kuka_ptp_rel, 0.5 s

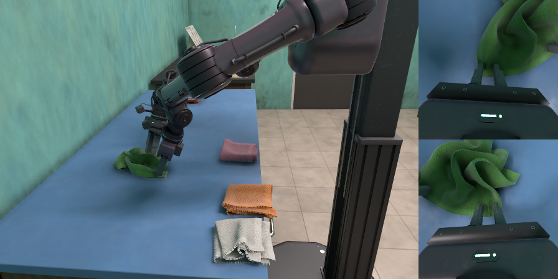R joints 39 18 -35 53 -55 -35 27, 618 -121 778, 26 32 -91, 78 -63 0, 23. L joints 65 14 -100 72 -53 -37 143, 540 25 778, 37 2 -93, 5 -100 0, 23. Torso joints 783. Base. Camera 250 903 1285, 13 -90 -41, -99 -12 -4

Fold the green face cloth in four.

R: PTP_REL {A1 -0.47, A2 0.04, A3 -0.09, A4 1.00, A5 -0.15, A6 -0.60, A7 0.73}
R: GRIP(13.2)
L: PTP_REL {A1 -0.15, A2 -0.71, A3 0.19, A4 -0.58, A5 -0.21, A6 -0.31, A7 0.12}
L: GRIP(6.8)
